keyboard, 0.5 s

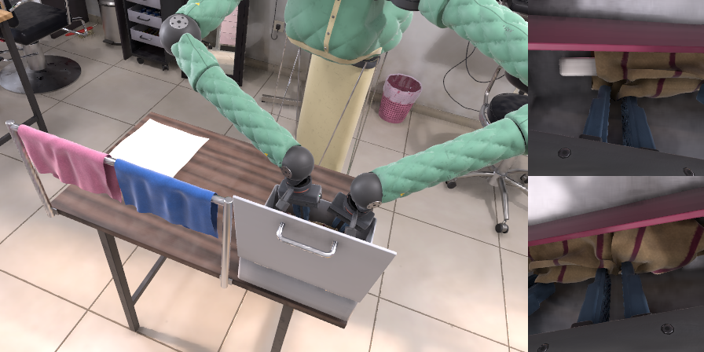R 193 842 718, 23 97 -1, -91 22 36, 14. L 296 848 689, -11 97 21, -86 -20 48, 14. Camera 1653, 7 69 72, 100 -10 0

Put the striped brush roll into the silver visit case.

R> a10 r43 s3 i7 j2 L> d7 r51 s13 k2 e8
